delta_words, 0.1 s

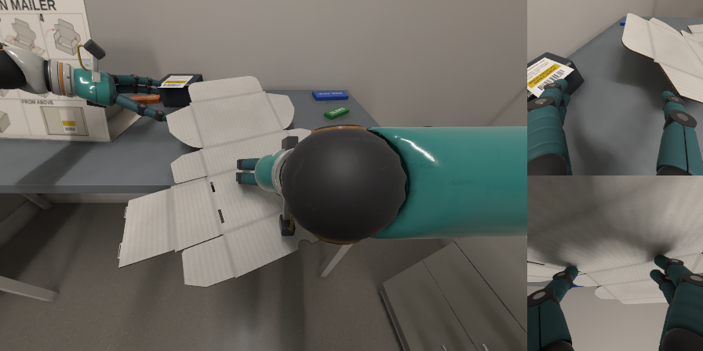R 21 237 255, -11 65 75, -99 -6 -9, 106, tips 0 -62 145, 12 62 146, -12 59 147. L -261 179 446, 72 46 52, 49 18 -85, 126, tips 0 75 146, 12 -74 147, -12 -74 147. Base. Head 0 45. Camera 1018, 0 70 71, 100 0 0

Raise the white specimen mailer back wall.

R right 1 down 9 near 1 tipnear 1 tipleft 1 close 3t500502500i500498500m500500500 L left 12 down 12 near 24 tipnear 9 ccw 6 tipleft 3t500500500i500500500m500500500 B500500500
